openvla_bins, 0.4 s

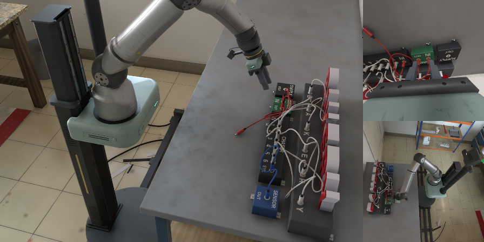R 312 -137 1414, 44 78 44, 37 -61 70, 30. Base. Camera 1764, -4 -76 -65

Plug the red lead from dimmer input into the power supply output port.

113 144 112 140 74 140 69 128 128 128
